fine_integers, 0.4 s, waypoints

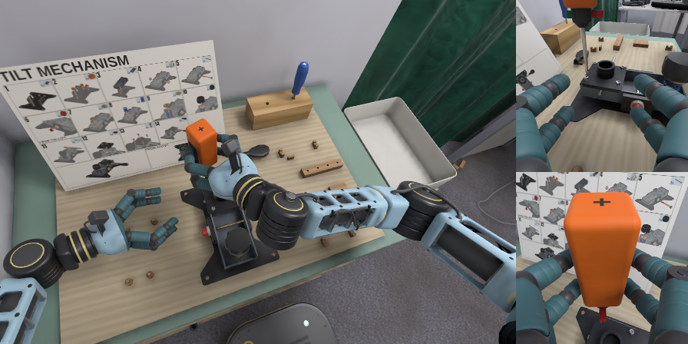R 547 137 229, 88 33 -34, 35 -94 0, 35, tips 19 -26 130, 19 26 131, -19 26 131, -19 -26 130. L 492 247 125, 24 -94 -22, -97 -25 -1, 59, tips 19 38 131, 19 -38 131, -19 -37 132, -19 38 131. Base. Camera 253 182 692, 42 -25 -87, -33 -94 11
54710,13677,22924,-23829,-4257,-16676,3531,1852,-2556,12992,1857,2594,13076,-1857,2602,13072,-1857,-2556,13040,49248,24682,12517,15722,-12287,12620,5930,1885,3753,13124,1857,-3798,13125,-1857,-3736,13156,-1857,3814,13083,0,0,0

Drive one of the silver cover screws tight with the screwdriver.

54763,13835,22493,-23831,-4270,-16655,2076,1856,-443,12207,1857,-905,11473,-1857,-997,11372,-1857,941,11441,49192,24732,12533,15715,-12284,12626,5954,1884,3770,13125,1857,-3846,13125,-1857,-3769,13157,-1857,3832,13159,-5,-13,1
